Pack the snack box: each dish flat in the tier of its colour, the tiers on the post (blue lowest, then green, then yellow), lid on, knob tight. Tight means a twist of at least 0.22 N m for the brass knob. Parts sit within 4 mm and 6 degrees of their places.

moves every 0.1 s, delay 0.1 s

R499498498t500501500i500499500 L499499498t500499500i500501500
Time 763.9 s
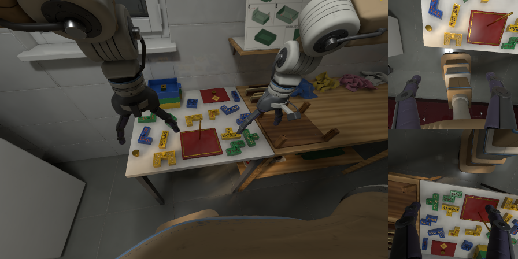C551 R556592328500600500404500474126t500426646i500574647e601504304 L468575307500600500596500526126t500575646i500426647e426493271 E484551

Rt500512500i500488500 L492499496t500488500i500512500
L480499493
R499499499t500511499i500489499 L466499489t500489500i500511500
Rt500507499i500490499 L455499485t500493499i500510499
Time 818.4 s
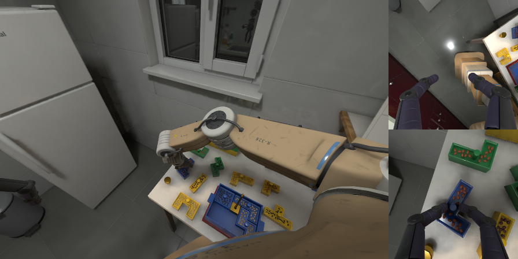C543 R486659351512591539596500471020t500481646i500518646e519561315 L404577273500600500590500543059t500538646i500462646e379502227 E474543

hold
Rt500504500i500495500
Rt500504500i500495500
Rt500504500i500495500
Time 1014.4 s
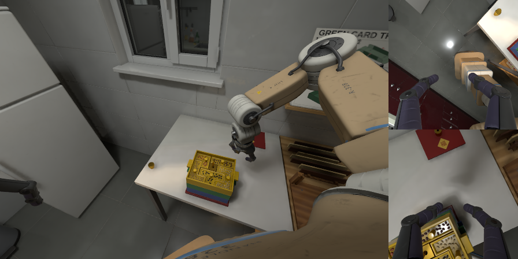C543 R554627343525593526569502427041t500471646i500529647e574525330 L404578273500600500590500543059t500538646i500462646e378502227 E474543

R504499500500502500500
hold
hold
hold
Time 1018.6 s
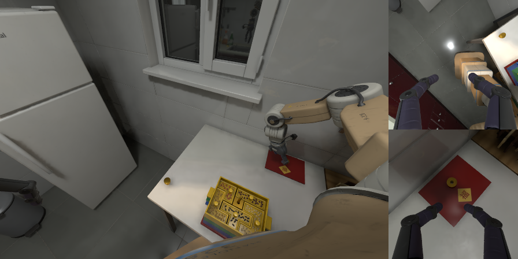C543 R616650356547588505511500401042t500471646i500529647e601550320 L404578273500600500590500543059t500538646i500462646e378502227 E474543

R534513508501518507500
R522508506501513506500
R511503503501507503500
hold
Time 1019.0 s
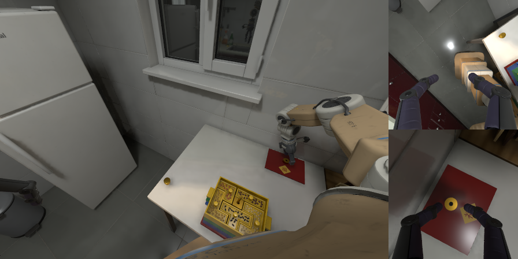C543 R629656359539592495488499401042t500471646i500529647e597557321 L403578273500600500590500543059t500538646i500462646e377502227 E474543

hold
R500497498500500500500
R500498498
hold
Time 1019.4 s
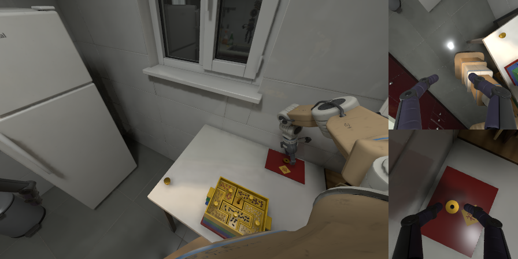C543 R630656359539592494487500401042t500471646i500529647e596557321 L404578273500600500590500543059t500538646i500462646e378502227 E474543

R499499498
R499506498
R498514498501500500500
R499516498
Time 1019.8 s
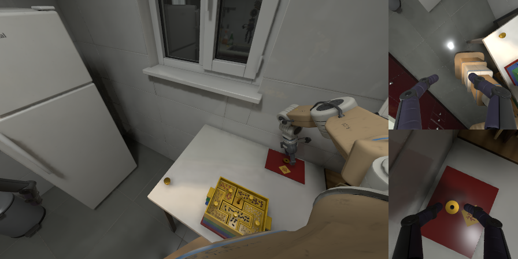C543 R630657359538592494487500401042t500471646i500529647e595558321 L404578273500600500590500543059t500538646i500462646e378502227 E474543

R499514499
R499507499
R499501498
hold
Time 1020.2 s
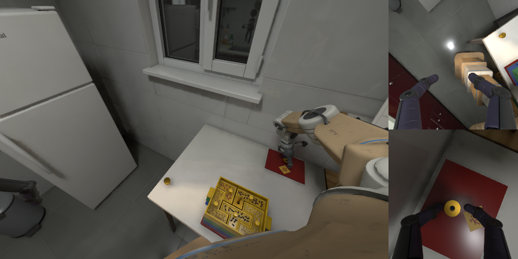C543 R629663359539592495487500401042t500471646i500529646e591564321 L404578273500600500590500543059t500538646i500462646e378502227 E474543

Rt500505500i500496500
hold
hold
Rt500505500i500496500
Rt500505500i500496500
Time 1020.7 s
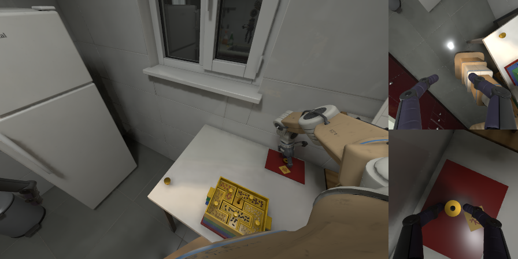C543 R630663360539592495487500401037t500474646i500527646e592564322 L404578273500600500590500543059t500538646i500462646e378502227 E474543

Rt500505500
Rt500505500i500496501
Rt500505500i500500501
Rt500506500i500501500
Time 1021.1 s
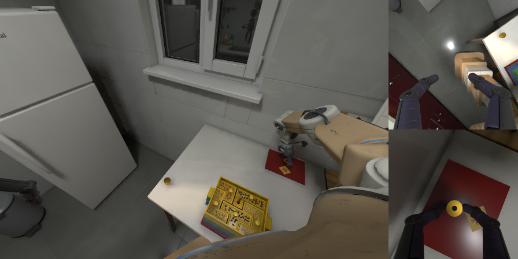C543 R630663360539592495487501401029t500478646i500524646e592564322 L404578273500600500590500543059t500538646i500462646e378502227 E474543

Rt500506500
Rt500506498i500489497
Rt500517492i500471489
Rt500527485i500456477
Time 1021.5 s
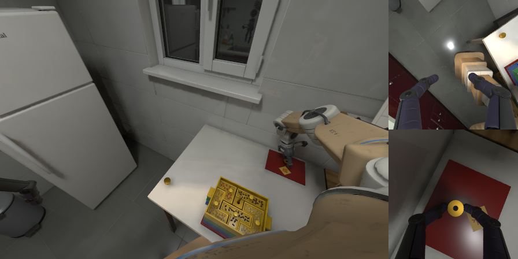C543 R630663360539592495487500401024t500483645i500523646e592564322 L404578273500600500590500543059t500538646i500462646e378502227 E474543

Rt500530483i500454474
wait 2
R499492498
R499483498500499500500
R496470497499498500500
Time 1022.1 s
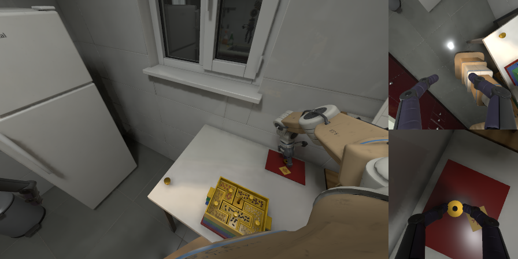C543 R629662359539592495487500401022t500484645i500523646e594561321 L404578273500600500590500543059t500538646i500462646e378502227 E474543

R490460496497495501500t500524488i500462481
R482454495494490503500t500523488i500463482
R475455493492485504500t500526486i500459478
R468459491490481504500t500529484i500455475
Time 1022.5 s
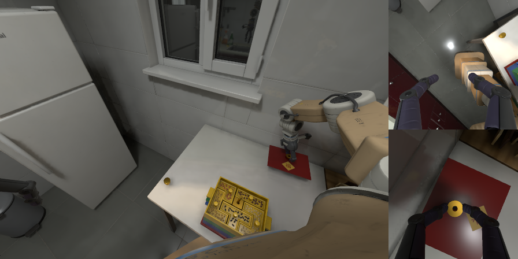C543 R625648359537593495495496400023t500484645i500523646e601550320 L403578273500600500590500543059t500538646i500462646e377502227 E474543

R463462489489480504500
R461466487491483501500
R459467484495487498500e491479506 Le501500501
R458469480500494494500e483470510
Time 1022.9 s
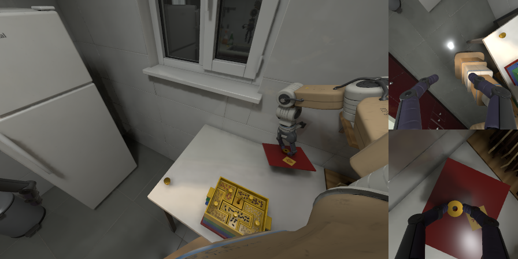C543 R611633355535593492522484404022t500484645i500523646e604541319 L403578273500600500590500543059t500538646i500462646e377502227 E474543

R460471475504500491500e473466514
R461473471507505490500e466465515
R464477469509509492500e463469513
R467482469509510499500e477477506
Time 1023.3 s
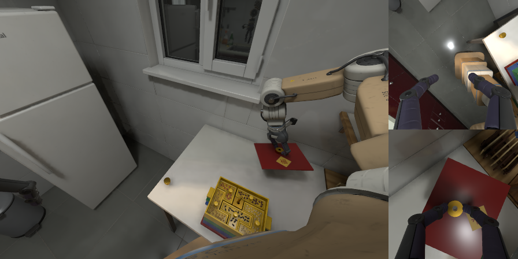C543 R594621346546589499524487404022t500484645i500523646e596527323 L403578273500600499590500543059t500538646i500462646e378502227 E474543

R471487470507510505500e495485499
R478492476505509508500
R485496483503506508500
R491498491501504505500
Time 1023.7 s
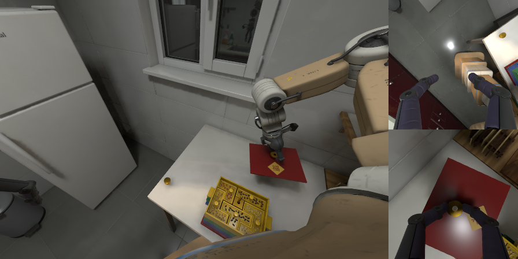C543 R582615335543590504512499401022t500484645i500523646e592520323 L404578273500600500590500543059t500538646i500462646e378502227 E474543

hold
hold
hold
R500498498
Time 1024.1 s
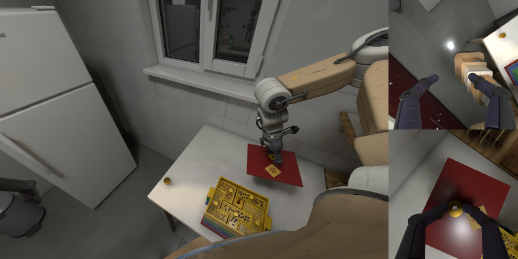C543 R579615333539592504508501400022t500484645i500523646e593520322 L404578273500600500590500543059t500538646i500462646e378502227 E474543

B500507497
B501519491
B502532485
B502544480
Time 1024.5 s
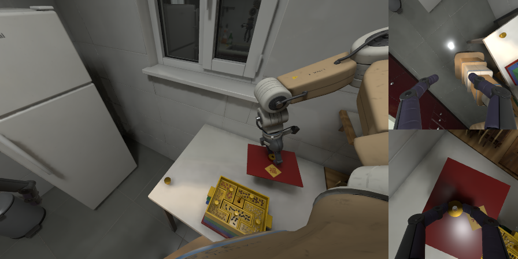C543 R578616333538592503508500400022t500484645i500523646e589520320 L403577273499600500590501543059t500538646i500462646e374502226 E474543

B502553476
B503559473
B504563472
B504562472
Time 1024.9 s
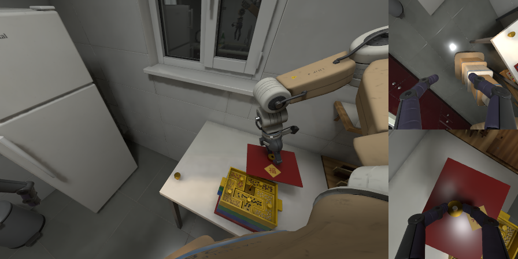C543 R579615333539592504508500400022t500484645i500523646e592520323 L403578273500600500590500543059t500538646i500462646e377502227 E474543

B503559473
B503553475
B502546479
B501534485
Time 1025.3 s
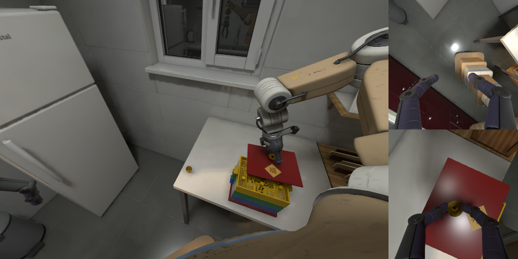C543 R580615333539592504508500400022t500484645i500523646e594520323 L404578274500600500590500543059t500538646i500462646e379502227 E474543

Ri500455473 B501522490
hold
hold
hold
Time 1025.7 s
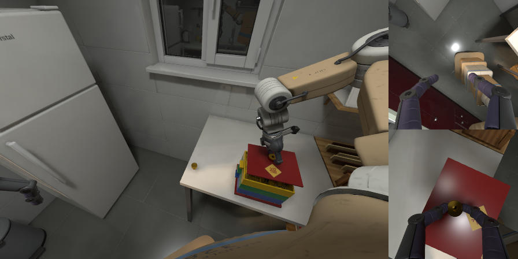C543 R580615333539592504508501400022t500484645i500523646e595520323 L404578274500600500590500543059t500538646i500462646e380502228 E474543

hold
hold
hold
hold
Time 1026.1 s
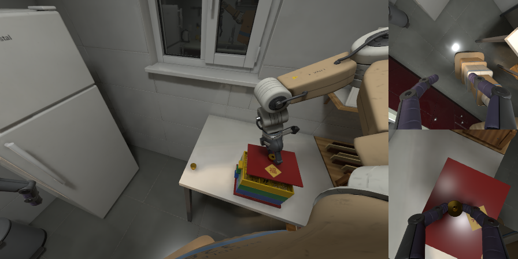C543 R579615333539592504508500400022t500484645i500523646e593520322 L404578273500600500590500543059t500538646i500462646e378502227 E474543

hold
hold
R499501498499500502500
R498504498499500504500
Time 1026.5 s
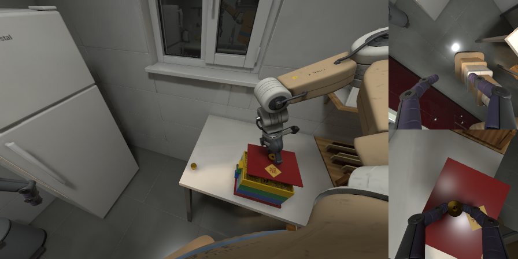C543 R580615333539592504508500400022t500484645i500523646e593520322 L404578273500600500590500543059t500538646i500462646e378502227 E474543

R498506499
R499506499500500502500
R499506498
R499505498
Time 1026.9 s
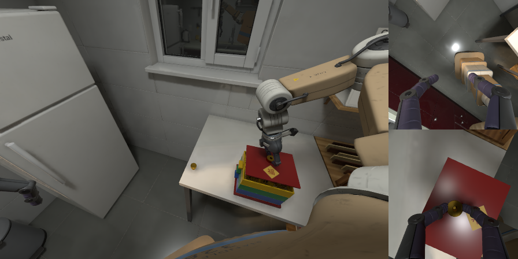C543 R579618333535594503508500400022t500484645i500523646e595522322 L404578273500600500590500543059t500538646i500462646e378502227 E474543

R500502499
hold
R500498498
hold
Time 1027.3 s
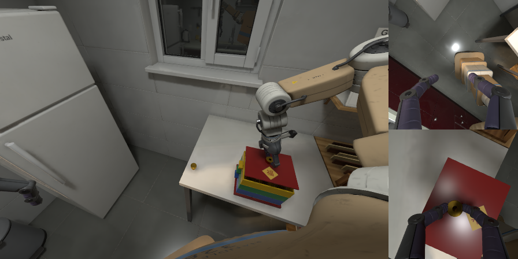C543 R579620333535594503508500400022t500484645i500523646e595523322 L404578273500600500590500543059t500538646i500462646e378502227 E474543

hold
hold
R500502498
R500505498
R500506498
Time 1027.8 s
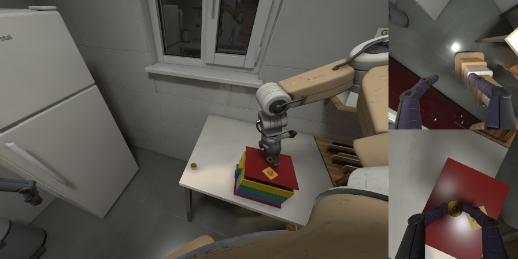C543 R579621333534594503508500400022t500484645i500523646e595524322 L404578273500600500590500543059t500538646i500462646e378502227 E474543

R499507498t500528485
R499507498
R500506498
R500507498
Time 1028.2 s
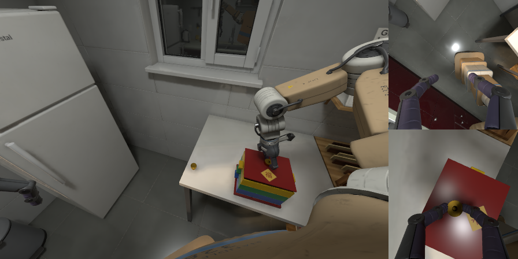C543 R578624333535594503508500400022t500484645i500523646e594525323 L404578273500600500590500543059t500538646i500462646e378502227 E474543

R500506498499500500500
R500503498
hold
hold
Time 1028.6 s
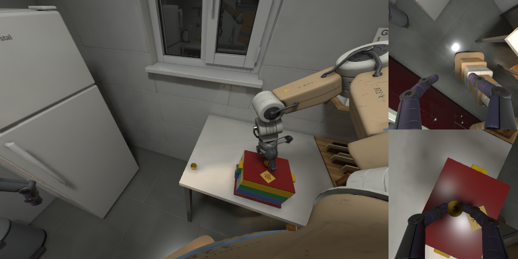C543 R579627333535594502508499400022t500484645i500523646e593527324 L404578273500600500590500543059t500538646i500462646e378502227 E474543

R500500497t500515494i500475490
Rt500501500i500499500
Rt500498500i500502500
R500500498500500500500t500496500i500504500
Rt500491500i500506500
